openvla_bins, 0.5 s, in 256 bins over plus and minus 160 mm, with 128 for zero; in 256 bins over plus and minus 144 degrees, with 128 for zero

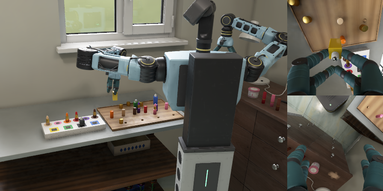R 446 -200 1732, -3 93 36, -88 -20 44, 112, tips 19 -66 131, 19 66 131, -19 66 131, -19 -66 131. L -179 -24 1729, -20 92 33, 20 37 -91, 20, tips 19 18 130, 19 -18 130, -19 -6 126, -19 5 126. Base. Camera 1552, 3 -93 -36

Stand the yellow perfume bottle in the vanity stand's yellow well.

128 128 128 128 128 128 255 128 128 128 128 128 128 128 128 128 128 128 128 58 148 73 128 124 126 10 128 128 128 128 128 128 128 128 128 128 128 128 128 128 128
